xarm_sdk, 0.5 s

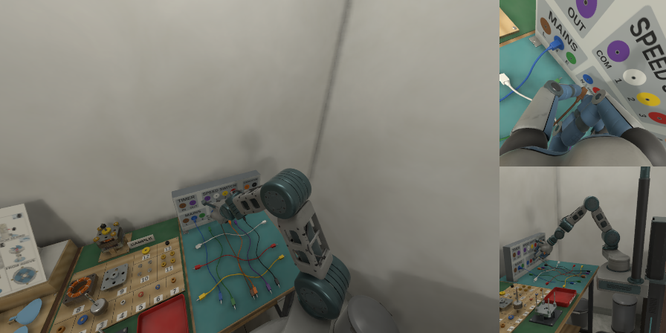R 651 25 119, 69 13 -71, 18 -98 0, 7, tips 0 -16 158, -22 0 94, 0 9 157, 18 0 123. Base. Camera 22 125 761, 79 -35 -51, -41 -91 0
arm.set_servo_cartesian([651.5, 24.8, 119.2, -179.8, -44.8, 10.2])
arm.set_gripper_position(35)
arm.move_thumb(0.0, -16.4, 157.8)
arm.move_index(-22.4, 0.0, 94.2)
arm.move_middle(0.0, 9.3, 157.3)
arm.move_ring(17.7, 0.0, 122.6)
base.move(0.0, 0.0, 0.0)

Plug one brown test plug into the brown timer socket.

arm.set_servo_cartesian([650.0, 119.8, 183.1, -179.9, -45.1, 2.9])
arm.set_gripper_position(0)
arm.move_thumb(0.0, -7.0, 153.2)
arm.move_index(-24.0, 0.0, 98.0)
arm.move_middle(0.0, -4.3, 149.6)
arm.move_ring(24.9, 0.0, 110.5)
base.move(0.1, 0.0, 0.0)
